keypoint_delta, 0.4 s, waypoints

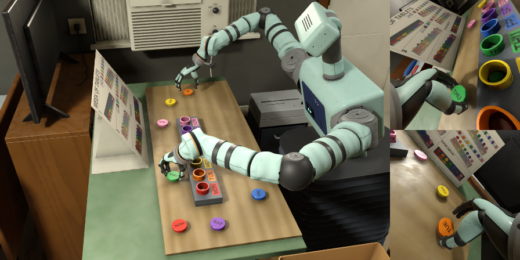R -38 826 1500, 0 100 -1, -99 0 -16, 57, tips 13 4 105, 18 74 105, 4 74 105. L -74 843 950, 0 100 0, 81 0 -59, 37, tips 13 -15 104, 18 -64 105, 4 -65 105. Base. Camera 871, -1 57 82, 100 1 0

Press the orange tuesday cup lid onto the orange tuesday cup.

R500500500505500501496500500t500500500i500501500m500500500 L513444521490501513509501488t501490498i500507499m500503499 B500500500
